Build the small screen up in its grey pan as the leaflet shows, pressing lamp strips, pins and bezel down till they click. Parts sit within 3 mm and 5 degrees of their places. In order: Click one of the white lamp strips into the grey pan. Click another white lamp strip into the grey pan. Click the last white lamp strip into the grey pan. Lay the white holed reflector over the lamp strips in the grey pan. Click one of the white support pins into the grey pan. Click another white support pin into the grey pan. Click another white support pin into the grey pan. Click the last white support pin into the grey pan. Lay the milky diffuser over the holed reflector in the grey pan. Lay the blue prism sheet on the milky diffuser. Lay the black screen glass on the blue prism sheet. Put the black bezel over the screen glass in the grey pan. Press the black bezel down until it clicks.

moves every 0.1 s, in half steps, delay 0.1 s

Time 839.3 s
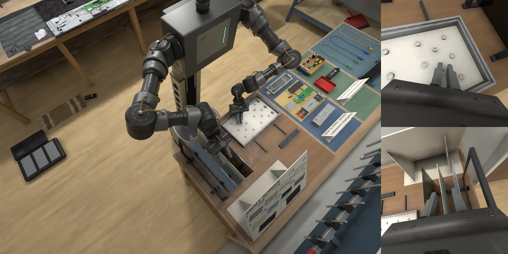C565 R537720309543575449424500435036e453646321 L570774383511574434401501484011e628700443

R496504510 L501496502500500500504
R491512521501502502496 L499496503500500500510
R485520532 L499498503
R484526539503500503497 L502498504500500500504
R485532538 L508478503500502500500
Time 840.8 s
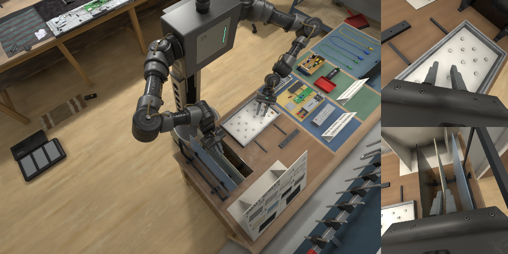C565 R532731319541577451423500436002e457651320 L603763392479572434405500531030e653678476

R500500500500500500497 L589494528501538502500e513470547
L587492529499538503500
L587492527498538501503
R500500500500500500504 L587492527498538501500
R500500500 L587492527498538501504e500492494
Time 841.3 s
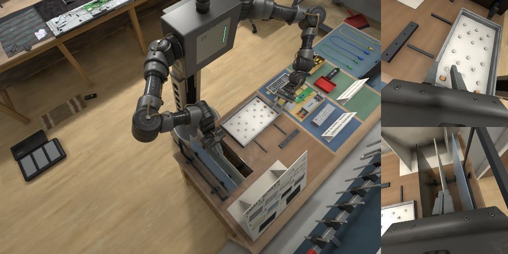C565 R532731319541577451423500436001e457652320 L629761400455571446423500564033e656670487

L585494528501536502500
L576496527501532502500
L557494518500524500500
L535496512500516500500
L515496505500508500500
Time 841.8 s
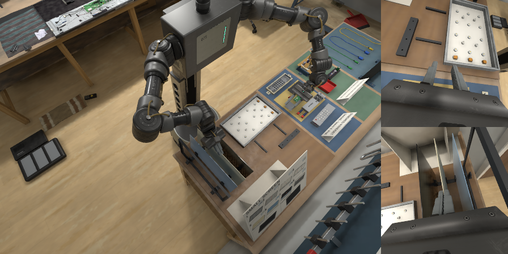C565 R532731319541577451423500436001e457651320 L647760406442570459442500581034e655669480

L505498502
hold
hold
hold
R500482500
R500462500
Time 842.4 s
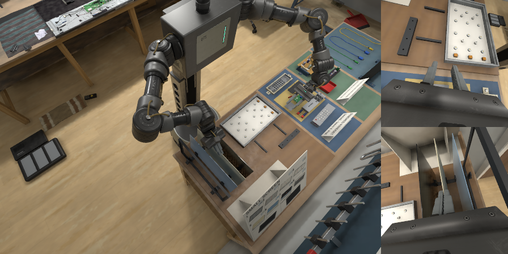C565 R532731319541577451423500436001e457652320 L647760406442571459443500582034e655669480

R501432497e497440508
R503408497
R504392498
R504392498
R503394497e483412528
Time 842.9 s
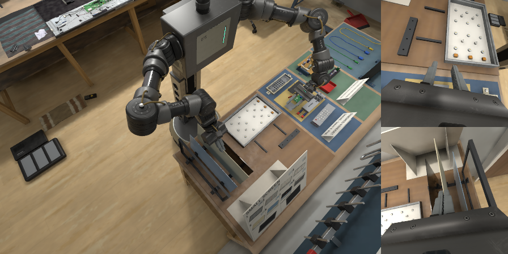C565 R532710319541577451423500436001e455634324 L647760406442570459443500582034e655669480

R502394495e479412532
R503394497e477422533
R504400500500498500500e478426537
R514412507502494499500e481438534
R520428518504488498500e486460525
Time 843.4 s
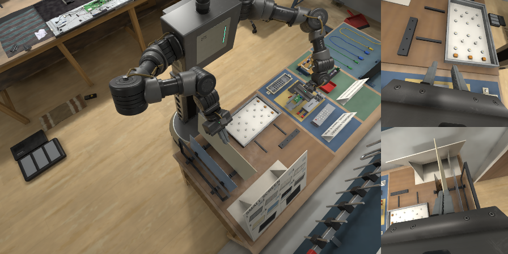C565 R533683318541577452424500435001e449613333 L647760406442571459443500582034e655669480

R530450531506480500500e493480514
R538470541508474499500e500492504
R547486552512468497500e507508495
R550496559514466498500e514518488
R551506561514464498500e520522485
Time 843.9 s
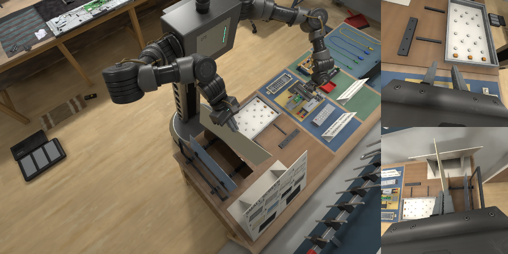C565 R543674329551580468440507420001e450612333 L647760406442571459443500582034e655669480

R552514565512462497500e524520486 L500500500
R552522565514462497500e526522485
R550526564514462498500
R548534565514464498500
R548544565514464498500
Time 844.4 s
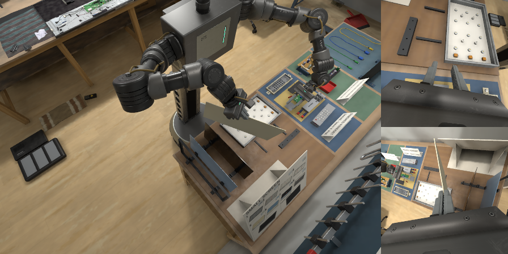C565 R556679345558582497470518406001e458618329 L647760406442571459443500582034e655669480

R550552564514462498500
R548558565514462498500
R547564563514464498500
R545568564514464498500e565552489
R545570564514464498500e569552494
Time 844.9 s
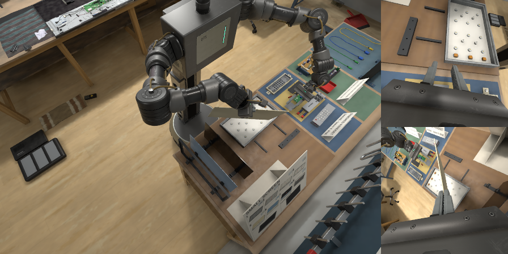C565 R569694362554579527502531405001e474631325 L647760406442571459443500582034e655669480

R544570564514462498500
R543570562514462498500
R545568562513464499500
R545568562513464499500
R543568562514464498500
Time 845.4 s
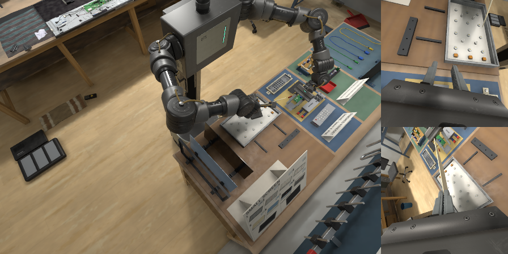C565 R581712378542574553533542415001e494646326 L647760406442571459443500582034e655669480

R539568560514464498500
R537560554513468499500
R527544541508476499500
R518528527506486500500
R507512512504494498500
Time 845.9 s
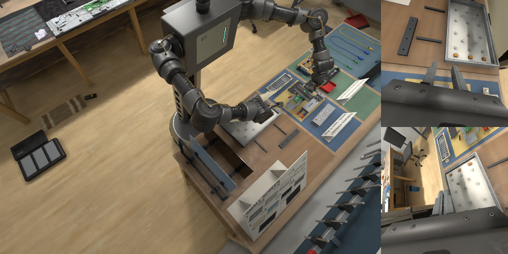C565 R590727391526567569554549432001e511657333 L648760406442571459443500582034e655669480

hold
R497500499500500500500
hold
hold
R499502503
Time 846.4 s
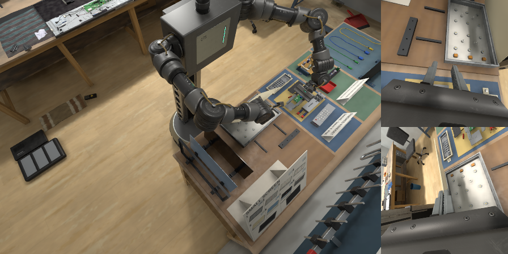C565 R591729393524566571557550434001e513659335 L647760406442571459443500582034e655669480

R496506506
R494512507
R494514507
R495514504
R497512503
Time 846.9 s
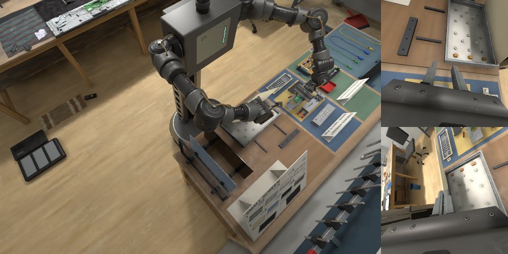C565 R590731394524566571557550434001e513660335 L647760406442571459443500582034e655669480

R497510503
R498506505500498500529
hold
hold
hold
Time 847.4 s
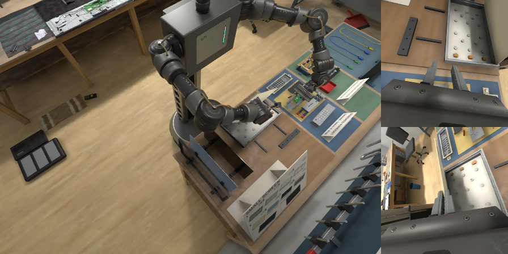C565 R590733395523566571557550435011e513661335 L647760406442571459443500582034e655669480

hold
hold
R501500497
R506504493
R510512487
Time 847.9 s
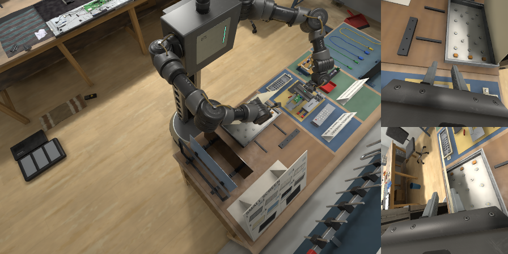C565 R590733394523566571557550435030e513662335 L647760406442571459443500582034e655669480

R521524476
R531536466
R535550460
R537560459
R532568463
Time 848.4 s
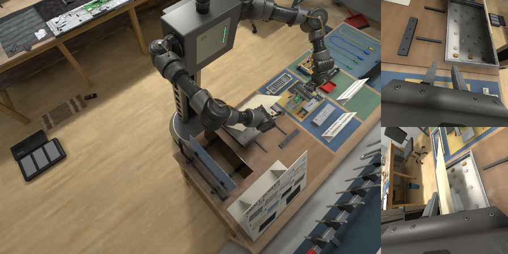C565 R598744385523566571557550435030e521668341 L647760406442571459443500582034e655669480

R528570469
R522570474
R516562481
R512554487
R509544490
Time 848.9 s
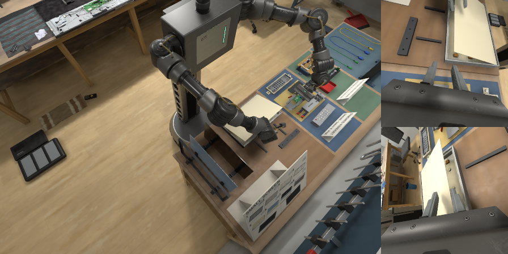C565 R603761379523566571557550435030e529681351 L647760406442571459443500582034e655669480

R508534493
R507522491
R509512490
R510504487
R510502487
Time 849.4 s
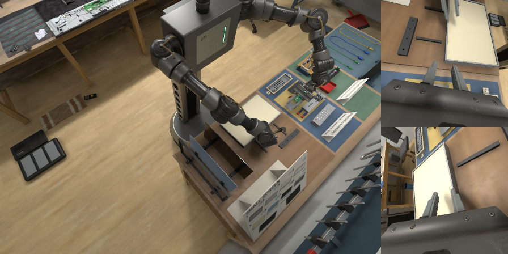C565 R606766377523566571557550435030e533686357 L647760406442571459443500582034e655669480

R509500490
hold
hold
hold
R502482495500502500500
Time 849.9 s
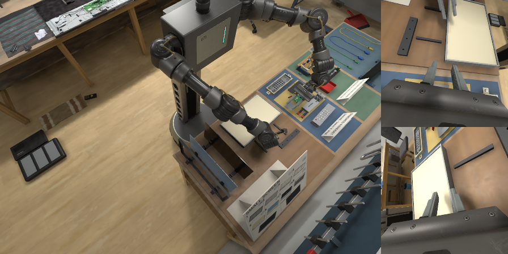C565 R607766375523566571557550435030e535688360 L647760406442571459443500582034e655669480

R502464488498504501500
R492446475496510500500
R477436464494516500504
R458432450491526499500
R443438445489532500500
